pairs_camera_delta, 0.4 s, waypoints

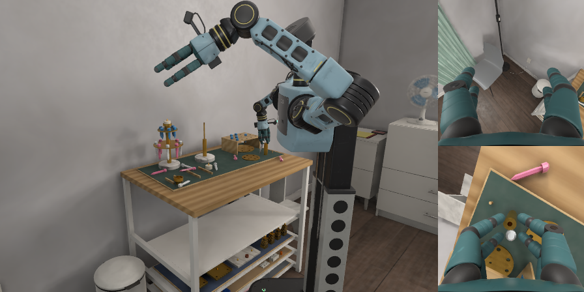R 289 -32 1919, 18 94 29, -34 34 -88, 19, tips 19 -17 131, 19 18 131, -19 21 131, -19 -20 131. L -122 -178 755, -84 52 16, 1 -28 96, 112, tips 19 66 131, 19 -66 131, -19 -66 131, -19 66 131. Base. Camera 606, 0 -96 -28

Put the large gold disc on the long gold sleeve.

R: position x=+1 y=+0 z=+0 grip=-15 thumb thumb_x=+0 thumb_y=+9 thumb_z=-3 index index_x=+0 index_y=-13 index_z=-4 middle middle_x=+0 middle_y=-15 middle_z=-4 ring ring_x=+0 ring_y=+15 ring_z=-4 | L: position x=+0 y=+0 z=+0 rotation rx=-0.1 ry=+0.0 rz=+0.0 | base forward=+0 left=+0 turn_left=+0.0
